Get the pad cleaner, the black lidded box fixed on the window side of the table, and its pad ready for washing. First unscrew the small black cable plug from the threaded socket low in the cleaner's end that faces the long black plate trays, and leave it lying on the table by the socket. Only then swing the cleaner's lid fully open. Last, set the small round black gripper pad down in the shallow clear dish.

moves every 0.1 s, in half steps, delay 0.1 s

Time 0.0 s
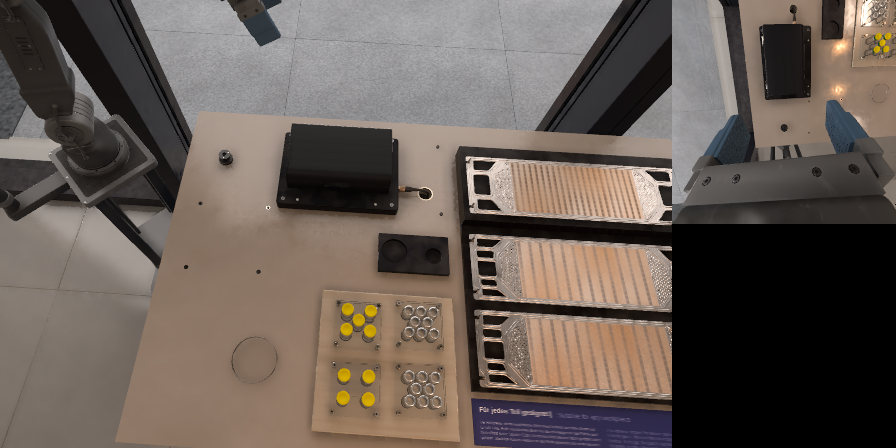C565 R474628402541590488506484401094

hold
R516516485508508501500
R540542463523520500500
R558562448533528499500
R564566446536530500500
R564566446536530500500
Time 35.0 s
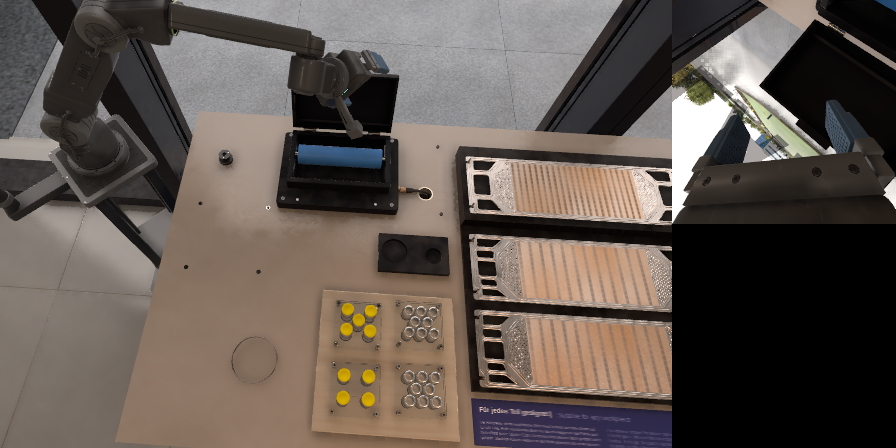C565 R512669408555565553432571484094

R388538482471498518500
R388540482471496518500
R389542484469494519500
R389544484468492518500
R391544483467490516500
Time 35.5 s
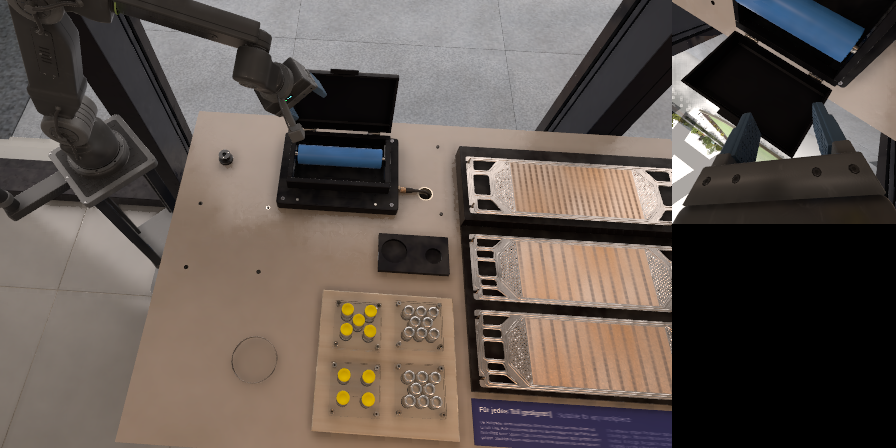C565 R483679404541584536422553466064

R395544484464488516500
R402544484464486516500
R411544485466484512500
R416544485468482511500
R425544486468480511500
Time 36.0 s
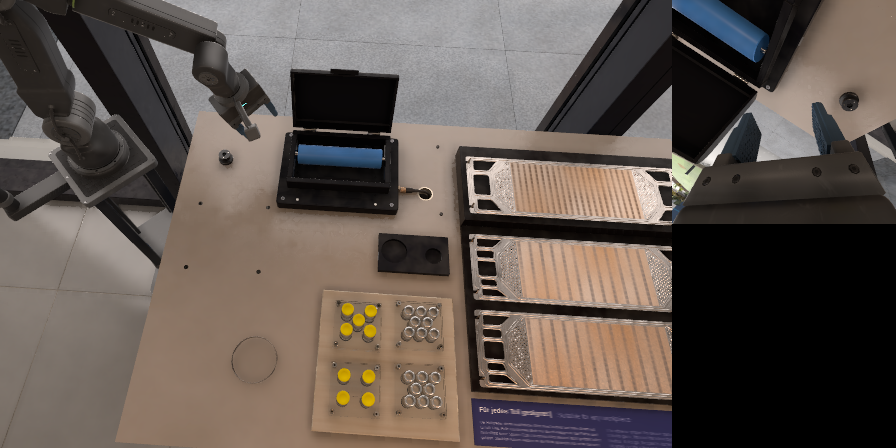C565 R458691400528595512423530443064

R433544487469478509500
R443542490471476508500
R451540490472476507500
R461538493477478506500
R471536495484482505500
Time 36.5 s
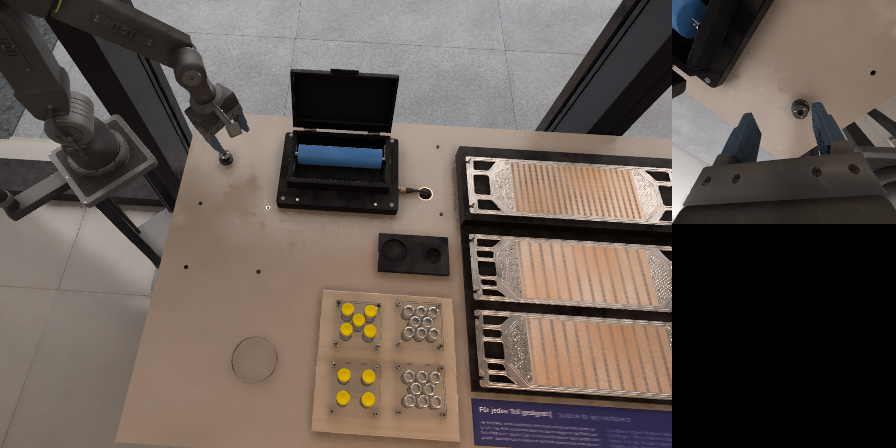C565 R442702397521597491436506424064

R482526497491488502500
R490514498496494501500
hold
hold
R500500500
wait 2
R497524500
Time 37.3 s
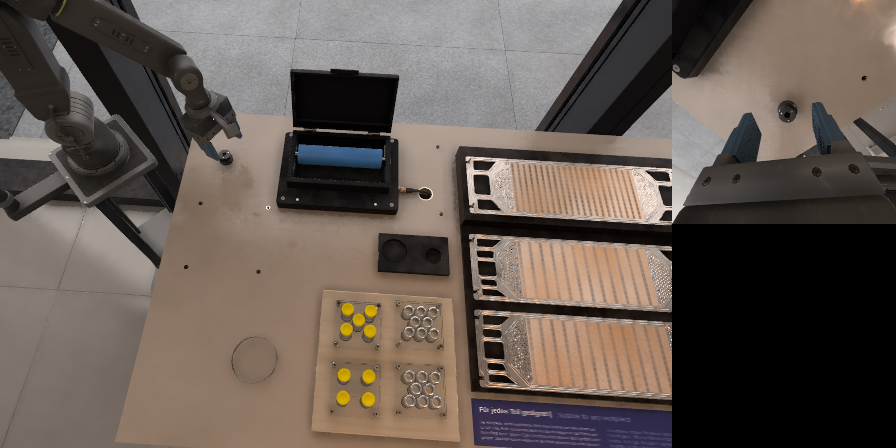C565 R439706396520597486442500419064

R496546501
R496548501
R500538500
R499532498
R500526500
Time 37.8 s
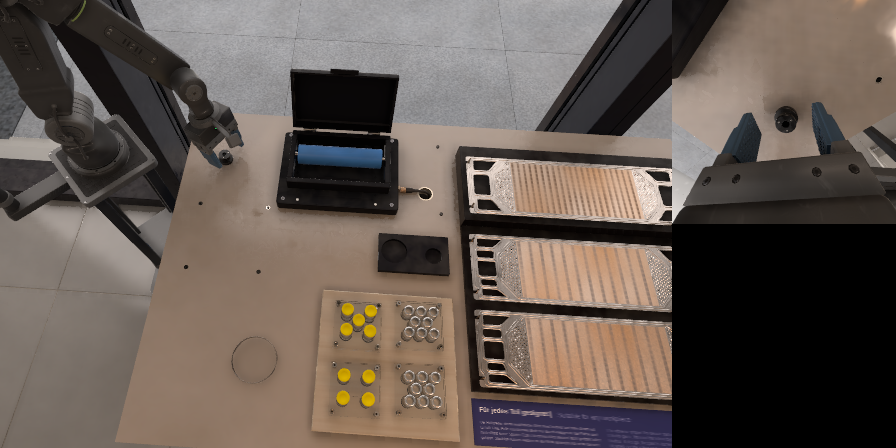C565 R438715396520597486442500419064

R500516500
hold
hold
hold
R500498500500498500496
hold
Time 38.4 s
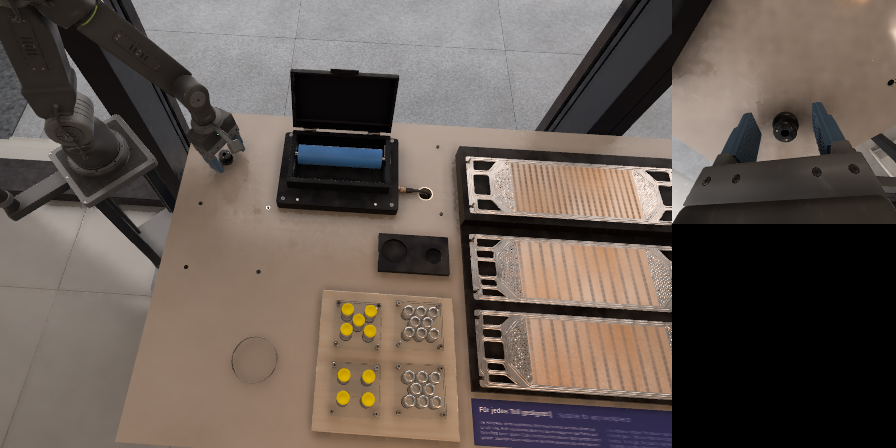C565 R438719396520597486442500419064

R500500500500500500496
hold
R500500500500500500496
R500500500500500500496
hold
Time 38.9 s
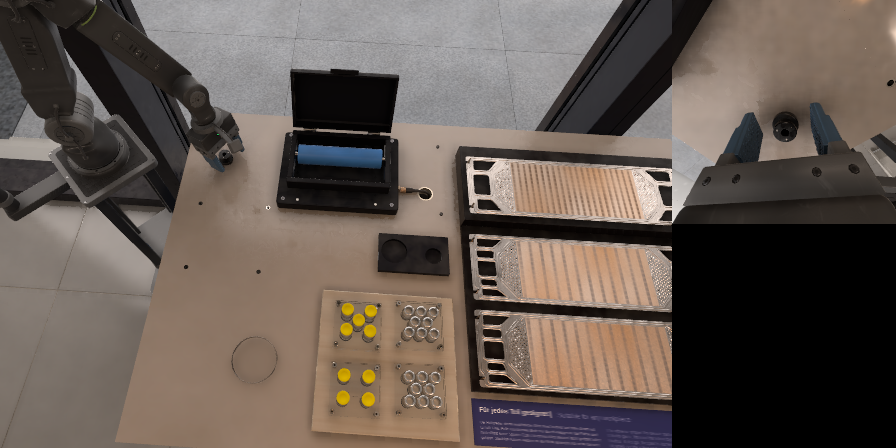C565 R438719396520597486442500418060

R500500500500500500496
R500500500500500500496
R500500500500500500496
R500500500500500500496
R500500500500500500496
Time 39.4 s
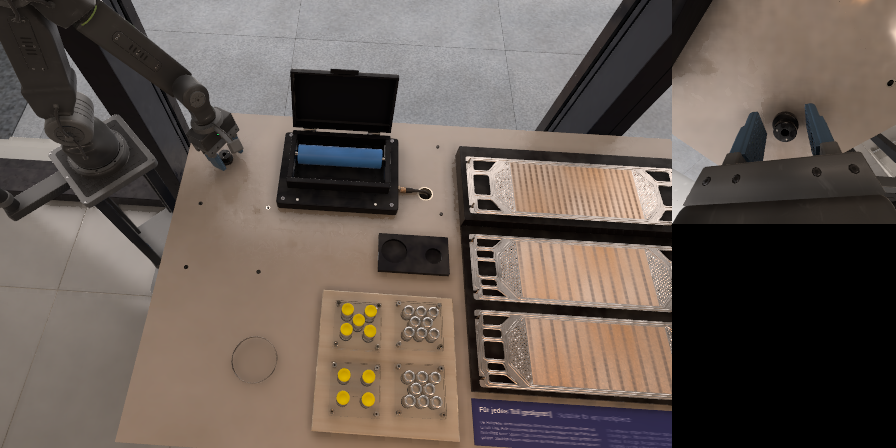C565 R438719396520597486442500419049

R500500500500500500496
R500500500500500500496
R500500500500500500496
R500500500500500500496
R500500500500500500496
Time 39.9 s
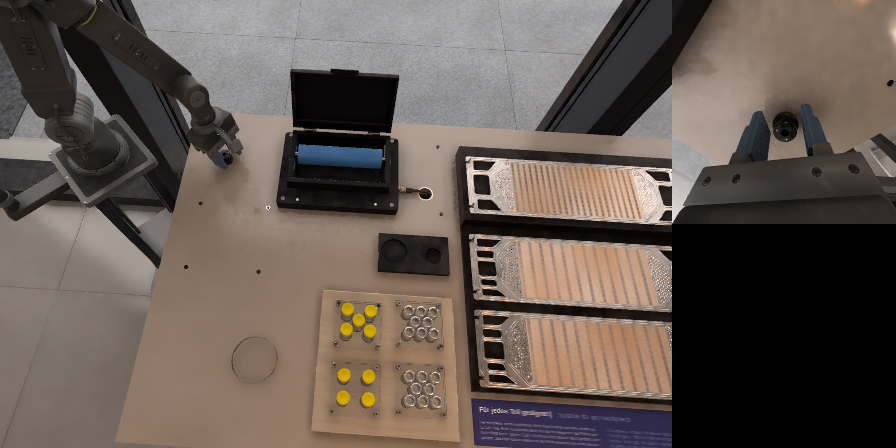C565 R438719396520597486442500419040

R500500500500500500496
R500500500500500500496
R500500500500500500496
R500500500500500500496
R500500500500500500496
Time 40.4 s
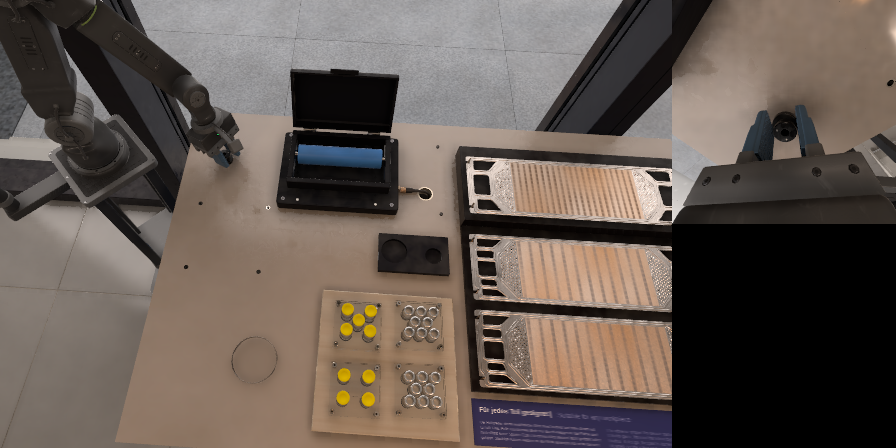C565 R438719396520597486442500419029

R500500500500500500496
R500500500500500500496
hold
R500500500500500500496
R500500500500500500505
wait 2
R500466500
R501434494
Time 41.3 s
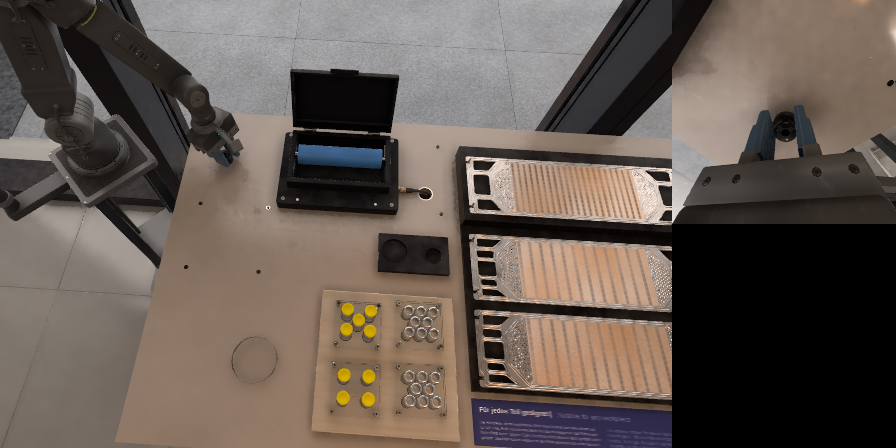C565 R438718396519597486442500419026

R507428471500504500500
R514446440498508501500
R519472415498510501500
R521494401500512500500
R523504394500514500500
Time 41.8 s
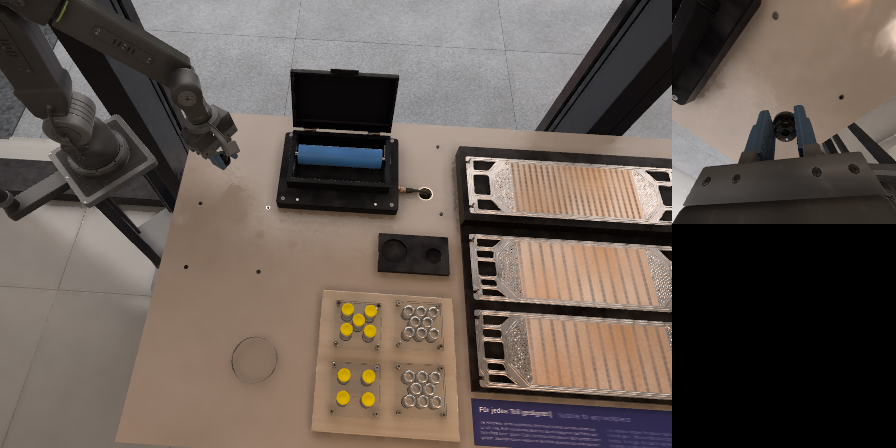C565 R441705383519597485438500422026

R524506393497514500500
R524506393497514500500
R523506392499514498500
R523506392500512500500
R523506392498512501500
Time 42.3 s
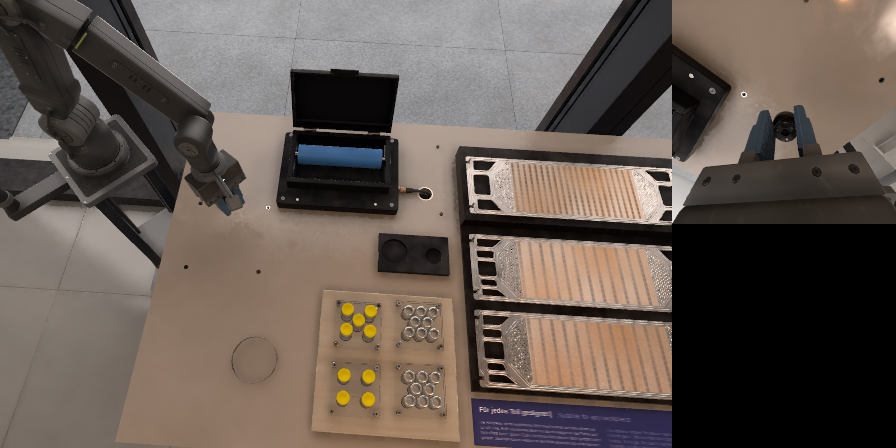C565 R447706355517597483428501430026

R524506393497514500500
R524506393497514500500
R523508392500514500500
R523508392500514500500
R524506393497514500500
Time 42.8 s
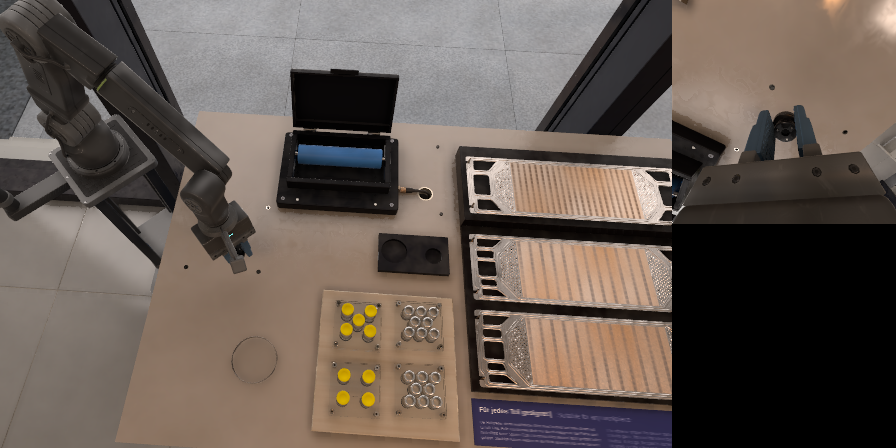C565 R453707327515597482421500439026

R524506393497512500500
R523506392500512500500
R521506396500514500500
R520504410499512498500
R517504422497510500500
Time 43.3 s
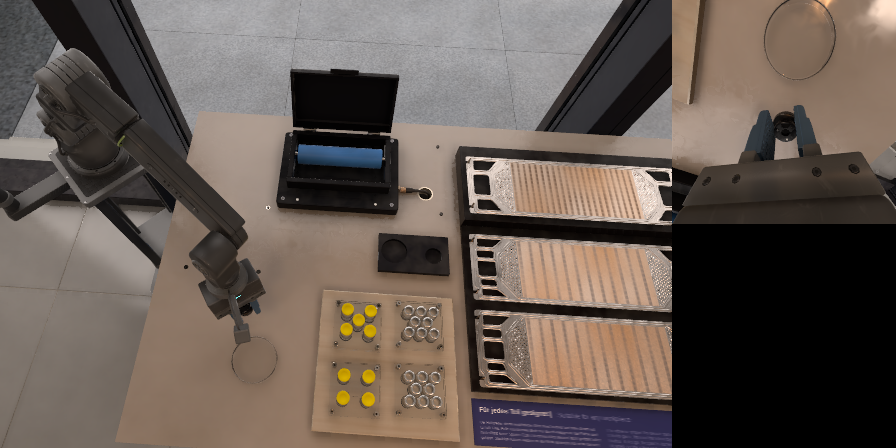C565 R459709299512597480414500449026

R514504432498508501500
R514504437500508500500
R512502444499508498500
R511502453499506498500
R508502465
